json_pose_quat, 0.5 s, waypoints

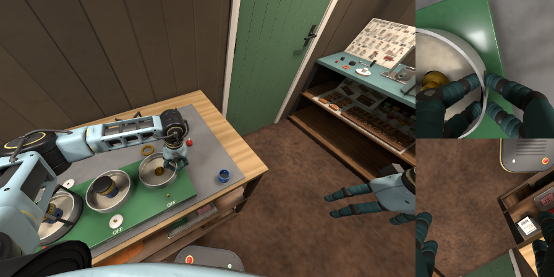R 274 -349 219, -1 0 -100, 0 100 0, 112, tips 19 -66 131, 19 66 131, -19 66 131, -19 -66 131. L 422 168 74, -4 10 -99, 32 -94 -11, 1, tips 19 7 131, 19 -10 131, -19 -9 131, -19 8 131. Base. Camera 128 8 612, 63 7 -77, 11 -99 0
{"right": {"position": [0.274, -0.349, 0.219], "rotation": [0.003, 0.000, -1.000, -0.001], "gripper": 0.112, "thumb": [0.019, -0.066, 0.131], "index": [0.019, 0.066, 0.131], "middle": [-0.019, 0.066, 0.131], "ring": [-0.019, -0.066, 0.131]}, "left": {"position": [0.422, 0.168, 0.074], "rotation": [0.055, -0.985, -0.163, 0.010], "gripper": 0.001, "thumb": [0.019, 0.007, 0.131], "index": [0.019, -0.010, 0.131], "middle": [-0.019, -0.009, 0.131], "ring": [-0.019, 0.008, 0.131]}, "base": [0.000, 0.000, 0.000]}

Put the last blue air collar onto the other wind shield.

{"right": {"position": [0.274, -0.348, 0.219], "rotation": [0.000, -0.001, -1.000, 0.001]}, "left": {"position": [0.422, 0.169, 0.074], "rotation": [0.060, -0.985, -0.163, 0.010], "gripper": 0.020, "thumb": [0.018, 0.018, 0.131], "index": [0.019, -0.018, 0.131], "middle": [-0.019, -0.018, 0.131], "ring": [-0.019, 0.019, 0.131]}}
